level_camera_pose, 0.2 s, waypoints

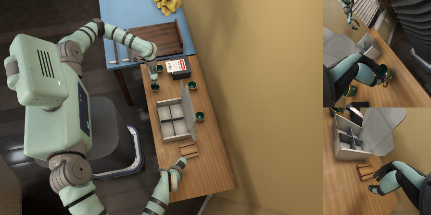R 85 994 84, 0 100 0, 70 0 72, 21, tips 13 22 104, 18 56 105, 3 56 105. L -48 1053 557, 0 100 0, -35 0 94, 15, tips 13 -26 105, 18 -53 105, 4 -53 105. Base. Camera 1127, 0 94 35, 100 0 0
R521748271500600500570500572021t500500500i500500500m500500500 L488763389500600500465500594015t500500500i500500500m500500500 B500500500

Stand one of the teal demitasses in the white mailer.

R521748271500600500569500572021 L488766389500600500470500595015i500500499
